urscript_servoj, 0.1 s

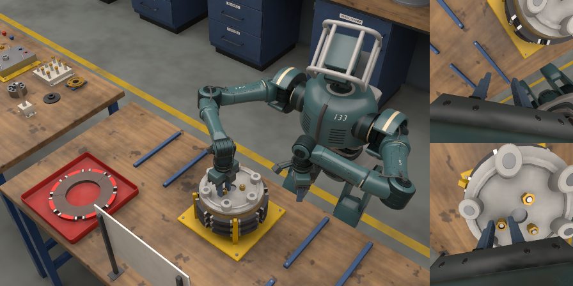R joints 97 33 -90 87 -84 95 -32, 510 -150 183, 0 0 -100, -100 7 0, 29. L joints 100 30 -79 107 -77 102 -151, 397 85 241, 1 1 -100, -77 -64 -1, 44. Torso joints 356. Base. Camera 1388 624 1490, -54 -50 -68, -66 75 -3
servoj([1.6979, 0.5726, -1.5681, 1.5144, -1.4687, 1.6520, -0.5580]) # right
rq_move(187) # right
servoj([1.7405, 0.5238, -1.3858, 1.8757, -1.3519, 1.7882, -2.6337]) # left
rq_move(153) # left
set_torso([0.356])
set_base([0.000, 0.000, 0.0000])

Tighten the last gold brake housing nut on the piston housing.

servoj([1.6810, 0.5736, -1.5462, 1.5180, -1.4853, 1.6628, -1.0693]) # right
